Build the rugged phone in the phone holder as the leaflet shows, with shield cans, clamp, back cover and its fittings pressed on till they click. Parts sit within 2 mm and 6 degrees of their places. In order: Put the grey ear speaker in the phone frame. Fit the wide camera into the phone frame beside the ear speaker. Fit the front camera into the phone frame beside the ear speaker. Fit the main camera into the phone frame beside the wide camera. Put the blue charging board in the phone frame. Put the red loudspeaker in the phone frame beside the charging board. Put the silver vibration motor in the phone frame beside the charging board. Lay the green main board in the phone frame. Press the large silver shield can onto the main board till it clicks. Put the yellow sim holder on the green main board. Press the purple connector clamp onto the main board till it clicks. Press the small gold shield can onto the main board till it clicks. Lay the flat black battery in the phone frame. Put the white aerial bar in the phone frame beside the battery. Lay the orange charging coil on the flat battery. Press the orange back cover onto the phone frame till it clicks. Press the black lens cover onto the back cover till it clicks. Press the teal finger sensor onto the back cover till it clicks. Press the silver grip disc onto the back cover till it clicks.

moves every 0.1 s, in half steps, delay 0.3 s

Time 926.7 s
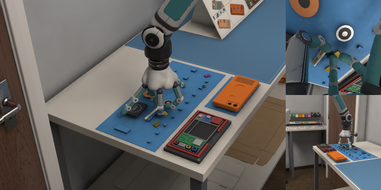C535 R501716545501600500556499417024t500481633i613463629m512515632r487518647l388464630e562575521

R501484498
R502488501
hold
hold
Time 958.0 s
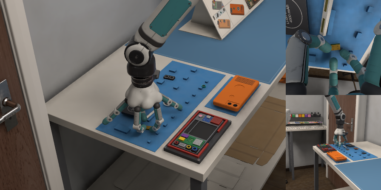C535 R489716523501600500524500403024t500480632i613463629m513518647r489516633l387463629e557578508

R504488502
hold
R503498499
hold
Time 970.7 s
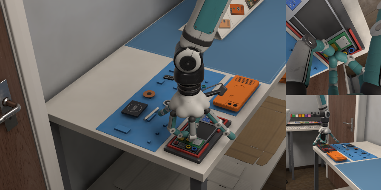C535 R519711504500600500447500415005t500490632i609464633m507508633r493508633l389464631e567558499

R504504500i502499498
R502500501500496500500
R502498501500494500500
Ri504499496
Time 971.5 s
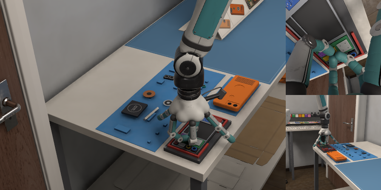C535 R519714504500600500450500414005t500490632i609464633m507508633r493508633l388464630e565560499

R502476501
R502482501i504499496
hold
hold
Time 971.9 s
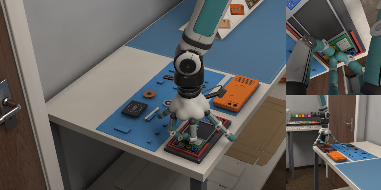C535 R519712504500600500450500414005t500490632i609464633m507508633r493508633l388464630e566558499

hold
R504512500t500503500m497497499r503497499l499500499
R507524499t500505500m496496500r504495500
R504522500t500505500m495496501r504495501
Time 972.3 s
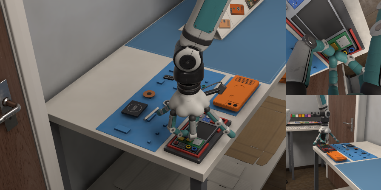C535 R519710504500600500450500414005t500490632i609464633m507508633r493508633l388464630e567557499

R504516502t500502499m497499498r503498498l498499498
R504516500t500505497i499500501m495497496r505496496l502500502
R505522502t500503498i498501502m495498497r504498497l504501503
R507526503t500506496m493496496r505496496
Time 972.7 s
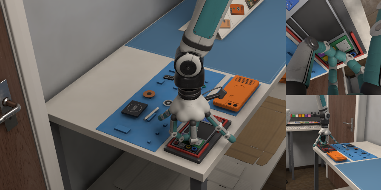C535 R520714504500600500450500414000t500493634i609464633m507505634r494505634l389464631e565560499

R507532503501500498500t500512490m489491491r509490491l503501502
R507536503t500518483i497501502m486486485r513485485l506502505
R507538503t500519483i495501503m485486485r513485485l506502505
R509536504t500517485i495501504m486487487l506502504
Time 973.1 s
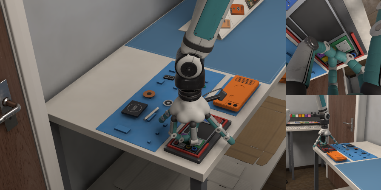C535 R519714504499600500450500414000t500494631i607465634m507504632r494505632l393465634e565561499

Ri494502504l504501503
Ri494502504l504501502
Ri497501502l504501503
Rl502501501
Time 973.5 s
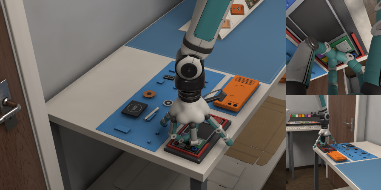C535 R519715504499600500450500414000t500496630i603466638m507503629r494504630l400467640e564561499

Rl502501501
Rl498500499
hold
hold
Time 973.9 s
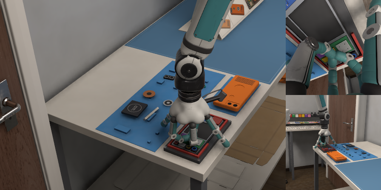C535 R519715504499600500450500414000t500496630i596469643m507503629r495504629l403468642e564561499

R507508503t500516487i504499497m488488489r512487489
R505484504t500504498i508498495m496499501r504498501l496498497
R500476509500506500500t500480511i514496490m510519512r489518512l490496492
R494474513500512500500t500466513i512496491m518529513r481529513l491497493
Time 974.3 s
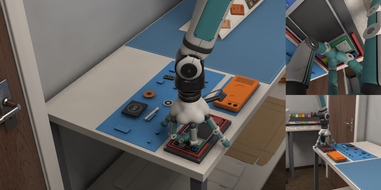C535 R519715504500600500450500414000t500496630i596468642m507503630r495504630l402468641e564561499

R484480521500524500500t500470511m516527511r482526511
R470486532500534500500t500480504m511518505r488517505l496499497
R461490542500542500500i504499496l496499496
R456490548500550500500t500496500i504499496l496499496
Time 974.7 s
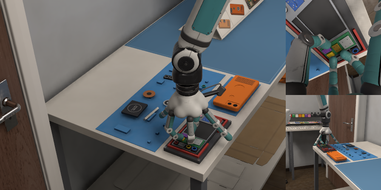C535 R518711506501600500444500417041t500471643i607465635m518522643r483523643l394465635e566559499

R449490554502558501500t500497501l495498496
R445494558502562501500t500498501
R443496562499564502500
R442498564499566502500
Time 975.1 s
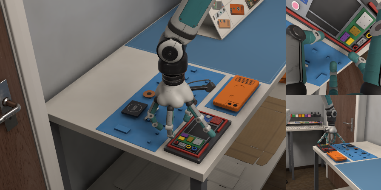C535 R509708516501600500419501442068t500459645i609465633m525534645r475534646l390464631e565561504

R443498562502564501500
R444500560502562501500
R448500556502560501500
R453502551502554501500
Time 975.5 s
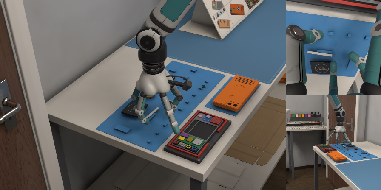C535 R495708530501600500401501488069t500457646i609465633m525534645r475534646l388463630e562569511

R460504544501546503500
R468506536499538502500
R478506525499526502500
R486506516502516501500
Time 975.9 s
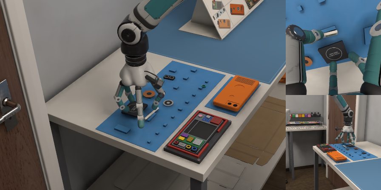C535 R484709542501600500405501531069t500457646i609465633m525534645r475534646l388463630e559580516

R497502507502508501500
R502500501
hold
hold
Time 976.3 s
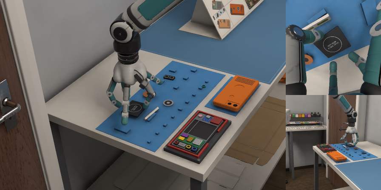C535 R479710547501600500412501548069t500457646i609465633m525534645r475534646l388463630e557587519

R502506501
R502514501499500502500
R504516502
R504514500
R503508499
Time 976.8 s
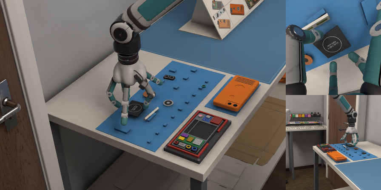C535 R479711547501600500412500548069t500457646i609465633m525534645r475534646l388463630e557588519

hold
hold
hold
R502500501t500503496m498498496r502498496l499500499
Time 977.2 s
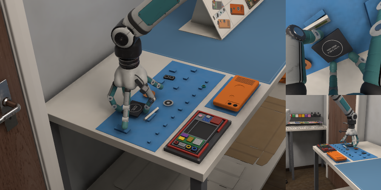C535 R479715547500600500412500548069t500457646i609465633m525534645r475534646l388463630e556590519

R503502499t500505494m497496494r503497494
R504504500t500505494m497496494r502497494
Rt500505494m497497494r502497494
R502502501t500503498m500501500r503496494
R502502501t500504500i503499497m498497500r502497500l499500499
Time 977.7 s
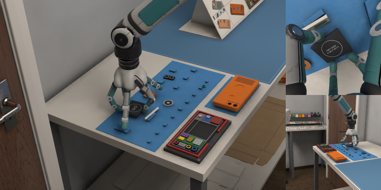C535 R479715547500600500412500548063t500460642i609465633m523532642r477532642l389464631e556591519

Ri502499498m499497501l500500499
Rt500505499m498495498r501497501l501500500
R503500499t500505497i501499499
R504496500
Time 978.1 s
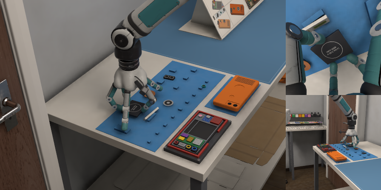C535 R479716547500600500412500548058t500462639i609465633m521531639r479530637l389464631e556591520

R504488500t500505498l497499497
R504482500i501500499r501497498
R503476499t500504499m498497498r502497498l497499497
R503474499t500505498r502497498
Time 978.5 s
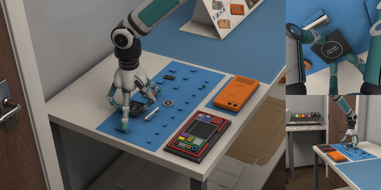C535 R479715547500600500412500548055t500464638i608464633m521529639r480529638l394465635e556591519

R503482499t500506497i501500499m498496498r502496498l497499497
R502490501t500507496i501500499m498496498l497499497
Rt500508495i501500499m498495497r502495497
Rt500509495i501500499m498494497l497499498
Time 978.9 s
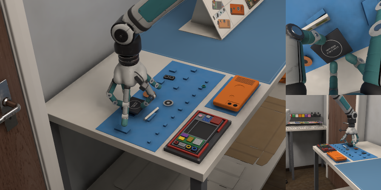C535 R479711547500600500412500548053t500465639i607465635m520528638r480528638l395466636e557588519

Ri506498495r502494497l494498495
hold
Rl494498494
Ri506498494l494498494
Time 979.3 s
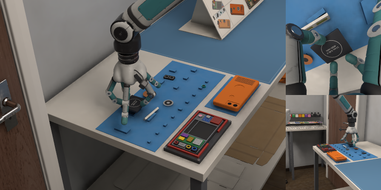C535 R479710547500600500412500548053t500465638i604466637m520529637r481529637l395466636e557587519

Ri506498494
Ri506498494l499500498
Ri506498494
hold
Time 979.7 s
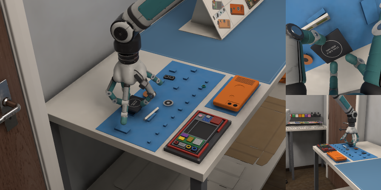C535 R479710547500600500412500548054t500465638i611464631m520529637r481529637l388463630e557587519

hold
hold
R518492490
R535486481
R557484467499502497500
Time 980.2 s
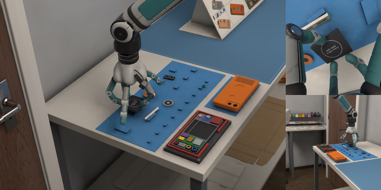C535 R479710547500600500412500548054t500465638i617462625m520529637r481529637l389464630e557587519

R577488452499504497500
R595492440499504497500
R607494434499504497500
R609498433499506497500
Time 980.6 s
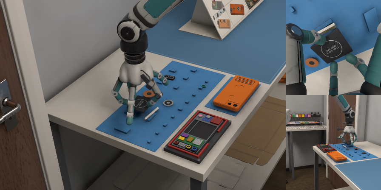C535 R486709543501600500413501549054t500465638i617462624m520529637r481529637l390464630e559579517

R607500434499506497500
R598504439497504497500
R588508448497504497500
R566510462
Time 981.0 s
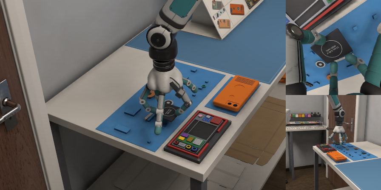C535 R508708528502600500415502552054t500465638i617462624m520529637r481529637l390464630e565564511

R541510477499502497500
R521508488
hold
hold
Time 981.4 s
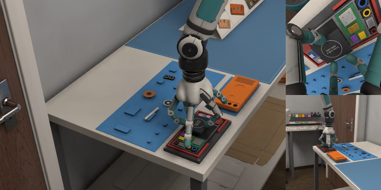C535 R526710517503600499416503554054t500465638i617462624m520529637r481529637l390464630e569556507

hold
R504504502502500501500
R504510502
R501510503502500501500
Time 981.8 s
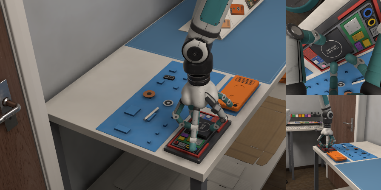C535 R528711515504600498416505555054t500465638i617462624m520529637r481529637l390464630e569557506

R500506504
hold
hold
Rt500507496m499496498r501496498l499500499
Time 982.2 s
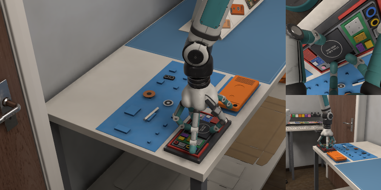C535 R528713515504600499416504555053t500464638i617462624m519528637r481528637l390464630e568558506

Rt500503499m499499500r500499500l499500500
R502496501t500500501m500500501r500500501l499500500
R502492501t500500501m501501501r499501501l501500500
R502488501m501501502r499501502
R503488499t500499501m501502502r499502502
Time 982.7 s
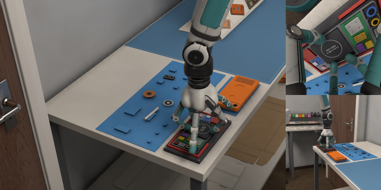C535 R528713516504600500417503555053t500464638i617462624m519528637r481528636l388464630e568558506

R504486500t500498502i498501502m502503503r497503503l498499499
R504486500i497501503m502502503r497502503l499500500
R502490501i497501503m502502502l497499499
Rr499501501l498499499
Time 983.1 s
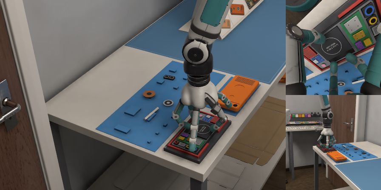C535 R528711516504600500417503555056t500463640i617462625m520530639r480530639l392465631e569557506

Rt500499500i498500502
Rm501500500
R502498501500498500500t500502498m500499498r501499498
R494494508501486503500t500505494m498496494r503496494
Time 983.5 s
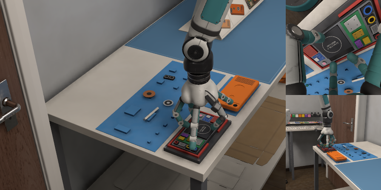C535 R528710516504600500416503555061t500462641i614463628m522532641r477532641l387463629e570556506

R484490517501470503500t500505494m495494492r505493492
R467490529501448507500m497496494r503496494
R456494539502430510500t500502498m497497497r502497497
R451496544499426511500m498497499r502498499
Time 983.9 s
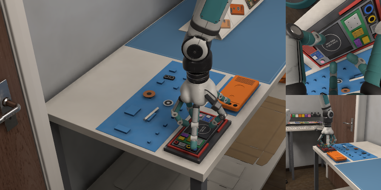C535 R527709517503600500412502548055t500465637i613463629m521529637r479529637l389464631e570556506

R454498543498428510500t500502498
R455498541498428510500t500502498
R456500539498430510500t500503499r500499500
R458502540496432509500t500502500i499501501m498497498r502497498l499500499
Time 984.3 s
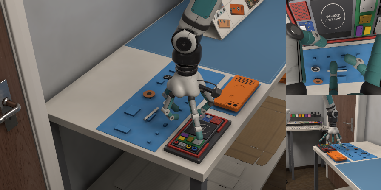C535 R516708526496600500400496499046t500467634i613463629m517525633r482525633l389464631e569558510

R458502540494432508500t500499500i500501500m500500499r500499500l498500498
R454506543494428508500m500499500r500499500
R454510543492428507500t500502499i498501502m498498499r502497499l500500499
R463514534493442506500t500507497i494502505m496495497r504495497l503501502
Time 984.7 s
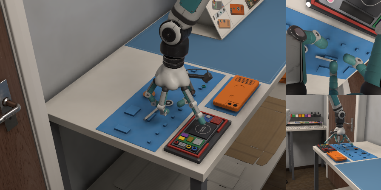C535 R506709534491599493415489449041t500470633i612463630m516522632r484523632l389464631e568563517

R475516522496460505500t500499500i501499499m501501500r499501500l497499497
R489510510497478501500t500500501r498503501
Rt500498502m503504502r497504502
R504498502
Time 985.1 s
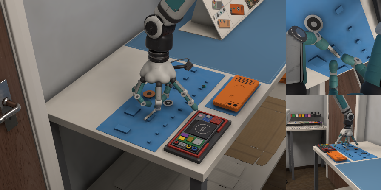C535 R497712542492598483448482417034t500473631i609465632m514520630r486520631l394466635e564573524

R504496502501500503500l497499498
hold
R503498499l497499497
R503500499l498499498
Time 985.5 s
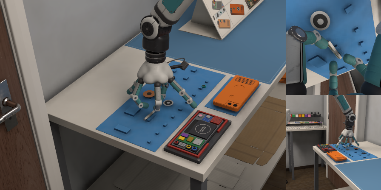C535 R496713543493598482453481414042t500471633i613463629m517523632r483523632l390465632e563577525

R503506499500502500500
R502514501
R502516501
R501514498
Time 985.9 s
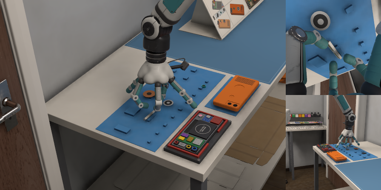C535 R496713543493598482453481414042t500471633i613463629m517523632r483523632l387463629e563576525

R499510493
R494502489
R491500485
R491498485
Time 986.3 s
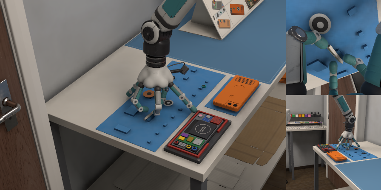C535 R495717543493598482453481414042t500471633i613463629m517523632r483523632l387463629e562579525

R491498485
R491498485
R491500485
R493500486
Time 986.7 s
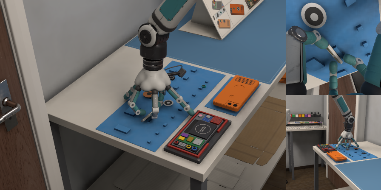C535 R493717540493598483453481414042t500471633i613463629m517523632r483523632l387463629e561580524

R493498486
R491498485
R491498485
R491498487
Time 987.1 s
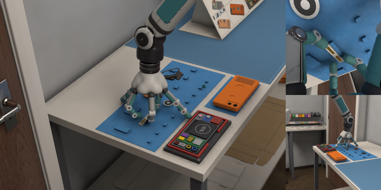C535 R491718537493598483453481414042t500471633i613463629m517523632r483523632l387463629e560581522

R491498487
R493500486
R497498492
hold
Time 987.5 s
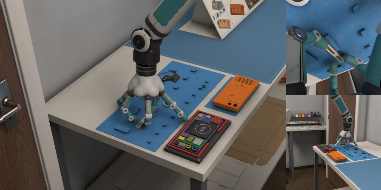C535 R488718534493598483453481414042t500471633i613463629m517523632r483523632l387463629e559582520

R502496501
hold
Rt500502499m499499500r501499500
R503494499t500506499m497496500r503496500
R504488502500502500500t500509500m495494500r505493500
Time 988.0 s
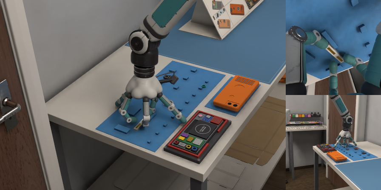C535 R487718532493598483453481414042t500471633i613463629m517523632r483523632l387463629e558583519

R504484502500512500500t500510500m494492500r506492500
R503482499503526499500t500500499i499501501m499499499r501499499
R502484496505548498500t500506496i497501503m496494496r505494496l503501503
R498486495508568497500t500502500i500501500m499498500r501498500l500500499
R499490493509574495500i501500499m498497501r502497501
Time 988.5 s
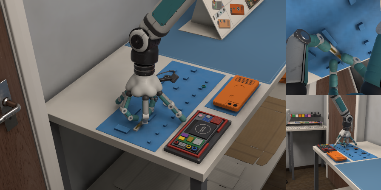C535 R487716533492598483449481416027t500480633i613463629m513518633r487518633l387463629e559581519

R499492493509574495500t500498501m501501501r499501501l499500499
R498494495507574494500t500507496i497501502m496494496r504494496l500500499
R498496495506574492500t500501501i500499500m500499501r501499501l497499497
R498498495504576491500t500502499i500500501m499498499r501498499l497499498
